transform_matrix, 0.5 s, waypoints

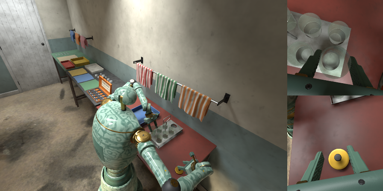R 304 -439 89, 0 71 -71, 100 0 0, 50. L 354 -78 130, 2 -50 -87, -100 -4 0, 57. Base. Camera -307 -724 1084, 53 64 -55, 78 -63 2
right matrix: 0.002 1.000 -0.003 0.304 0.708 0.001 0.707 -0.439 0.707 -0.004 -0.708 0.089; gripper: 0.050
left matrix: 0.033 -0.999 0.018 0.354 -0.868 -0.038 -0.496 -0.078 0.496 0.001 -0.868 0.130; gripper: 0.057
base: 0.000 0.000 0.000

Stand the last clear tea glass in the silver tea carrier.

right matrix: 0.002 1.000 -0.003 0.304 0.708 0.001 0.706 -0.439 0.706 -0.004 -0.708 0.089
left matrix: 0.033 -0.999 0.018 0.354 -0.867 -0.038 -0.496 -0.076 0.496 0.001 -0.868 0.117; gripper: 0.054
